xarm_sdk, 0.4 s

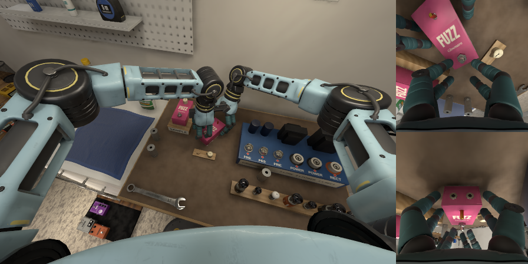R 504 -123 30, -29 35 -89, -77 -63 0, 74, tips 19 -45 131, 19 45 131, -19 44 131, -19 -45 131. L 454 -46 71, -1 8 -100, -99 -13 0, 30, tips 19 24 131, 19 -23 131, -19 -24 131, -19 23 131. Base. Camera 126 -8 549, 56 -5 -83, -9 -100 0
right.set_servo_cartesian([503.6, -122.7, 30.4, -179.9, 27.2, -50.5])
right.set_gripper_position(562)
right.move_thumb(18.8, -45.4, 130.9)
right.move_index(18.6, 44.6, 131.0)
right.move_middle(-18.6, 44.4, 130.9)
right.move_ring(-18.6, -44.7, 131.2)
left.set_servo_cartesian([453.8, -46.1, 70.8, 180.0, 4.8, -82.6])
left.set_gripper_position(232)
left.move_thumb(18.5, 23.6, 131.2)
left.move_index(18.6, -23.1, 131.3)
left.move_middle(-18.6, -23.5, 131.0)
left.move_ring(-18.6, 23.5, 131.2)
base.move(0.0, 0.0, 0.0)

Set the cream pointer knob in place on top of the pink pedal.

right.set_servo_cartesian([503.8, -123.4, 49.8, -179.9, 27.2, -50.5])
right.set_gripper_position(574)
right.move_thumb(18.8, -45.8, 130.8)
right.move_index(18.6, 45.9, 130.9)
right.move_middle(-18.6, 46.9, 130.8)
right.move_ring(-18.6, -46.8, 131.1)
left.set_servo_cartesian([453.4, -45.9, 71.3, 180.0, 4.8, -82.6])
left.move_thumb(18.5, 23.1, 131.1)
left.move_index(18.6, -23.3, 131.2)
left.move_middle(-18.6, -23.6, 130.9)
left.move_ring(-18.6, 23.6, 131.1)
base.move(0.0, -0.1, 0.0)
